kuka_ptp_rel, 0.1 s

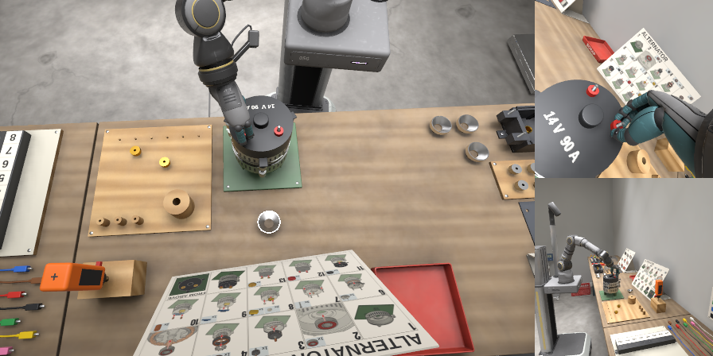R joints 37 22 5 94 39 51 -77, 504 -170 178, -3 4 -100, 92 40 -1, 11, tips 12 27 105, 21 51 106, 5 50 105. Torso joints 569. Base. Camera 781 -99 674, -35 -2 -94, -9 100 1

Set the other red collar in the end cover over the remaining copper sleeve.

GRIP(0.0)
SET_thumb({thumb_x -0.6, thumb_y -3.5, thumb_z 1.0})
SET_index({index_x 0.5, index_y 2.1, index_z 0.7})
SET_middle({middle_x 0.1, middle_y 1.3, middle_z 1.0})
